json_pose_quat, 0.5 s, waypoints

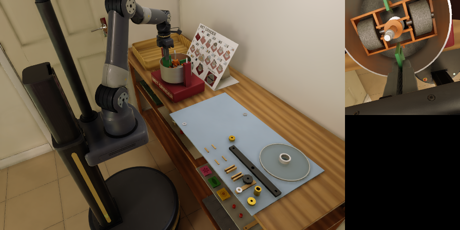R 451 278 224, 0 0 -100, 6 -100 0, 4. Base. Camera -44 -858 841, 31 70 -65, 89 -46 -7
{"arm": {"position": [0.451, 0.278, 0.224], "rotation": [0.000, -1.000, -0.030, 0.002], "gripper": 0.004}, "base": [0.000, 0.000, 0.000]}

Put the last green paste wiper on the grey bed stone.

{"arm": {"position": [0.451, 0.276, 0.217], "rotation": [0.000, -0.999, -0.034, 0.002], "gripper": 0.000}}
